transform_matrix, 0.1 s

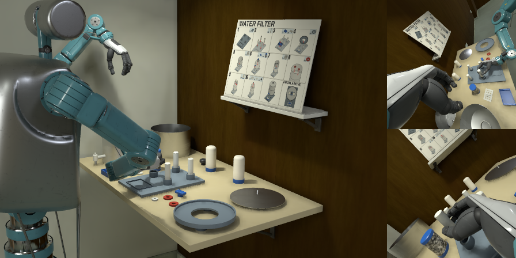R 523 158 98, 57 82 -9, 82 -58 -3, 16, tips 15 30 124, 25 61 126, 6 62 125. L 490 399 412, -1 0 -100, -64 77 0, 36, tips 15 -21 125, 24 -73 125, 6 -73 126. Base. Camera -268 -1382 618, 52 82 -23, 84 -54 1
right matrix: 0.078 0.817 0.572 0.523 0.059 -0.576 0.815 0.158 0.995 -0.030 -0.093 0.098; gripper: 0.016; thumb: 0.015 0.030 0.124; index: 0.025 0.061 0.126; middle: 0.006 0.062 0.125
left matrix: -0.766 -0.643 -0.008 0.490 -0.643 0.766 -0.002 0.399 0.008 0.003 -1.000 0.412; gripper: 0.036; thumb: 0.015 -0.021 0.125; index: 0.024 -0.073 0.125; middle: 0.006 -0.073 0.126
base: 0.000 0.000 0.000

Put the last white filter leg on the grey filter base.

right matrix: 0.104 0.816 0.569 0.523 0.083 -0.577 0.812 0.156 0.991 -0.037 -0.128 0.087; gripper: 0.002; thumb: 0.017 0.043 0.121; index: 0.023 0.054 0.123; middle: 0.006 0.057 0.123
left matrix: -0.766 -0.643 -0.008 0.490 -0.643 0.766 -0.002 0.399 0.008 0.004 -1.000 0.412; index: 0.024 -0.072 0.125
